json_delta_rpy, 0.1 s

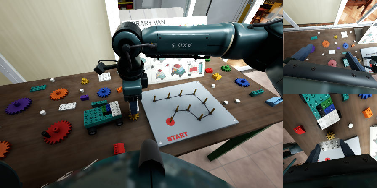R 362 48 94, 0 0 -100, 99 17 0, 63. L 369 401 340, 56 1 -83, 0 -100 -1, 110. Base. Head 4 46. Camera 110 5 398, 70 4 -72, 6 -100 0

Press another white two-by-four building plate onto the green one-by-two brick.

{"right": {"position": {"x": -3.2, "y": 21.7, "z": -0.1}, "rotation": {"roll": -0.1, "pitch": -0.2, "yaw": 3.5}, "grip": 0.47}}
